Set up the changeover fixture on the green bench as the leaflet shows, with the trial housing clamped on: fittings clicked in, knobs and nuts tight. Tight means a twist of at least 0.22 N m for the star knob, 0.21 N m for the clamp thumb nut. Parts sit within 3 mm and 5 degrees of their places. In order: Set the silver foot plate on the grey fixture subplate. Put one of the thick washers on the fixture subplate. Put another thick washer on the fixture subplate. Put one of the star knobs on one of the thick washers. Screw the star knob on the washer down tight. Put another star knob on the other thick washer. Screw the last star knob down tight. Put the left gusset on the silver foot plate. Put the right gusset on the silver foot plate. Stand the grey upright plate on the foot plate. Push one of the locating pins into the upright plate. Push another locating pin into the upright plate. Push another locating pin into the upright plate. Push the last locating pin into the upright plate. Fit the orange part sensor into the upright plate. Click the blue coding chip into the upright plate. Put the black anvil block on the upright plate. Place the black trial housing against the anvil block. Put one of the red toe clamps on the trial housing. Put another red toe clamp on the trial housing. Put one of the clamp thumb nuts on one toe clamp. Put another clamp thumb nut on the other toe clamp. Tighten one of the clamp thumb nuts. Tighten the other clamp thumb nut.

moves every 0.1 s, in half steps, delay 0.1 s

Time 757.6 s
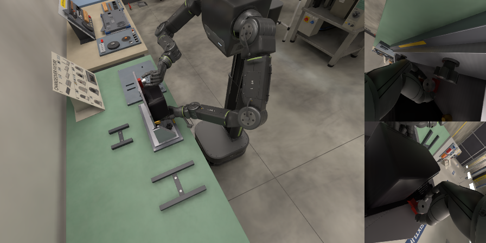C555 R444630402407499462536528411022t513515604i514562605m506536558r492533551l482533547e459632510 L451684385408493462536449422021t513484605i513439605m506463560r492467553l482467548e558643350

Rr500500502l500500501
Rt500502500i500498500r500501503l501499502 Lt500497500i500503500r499500501
Rt500505500i500495500 Lt500494500i500506500
hold
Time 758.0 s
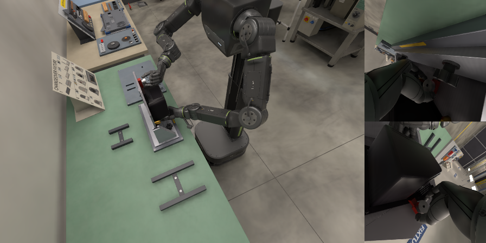C555 R444630402407500462536531412021t513516604i513562605m506536562r492533554l482533549e459631509 L451684385408493463536450421021t513484605i513438606m506463562r492466555l482468550e558643351

Rt500504500i500496500 Li500505499
R500498503t500504499i500496499 Lt500489497i501512496m500500499r500500499l500499499
Rt501513497i502488497m500500498r500500498l500500498 Lt501481494i503519493m500500497r500500497l500500498
Rt502520494i503480493m500500497 Lt502480494i503519494
Rt502520494i503479493r500500497 L502498501t502479493i503519493m500500497l501500498
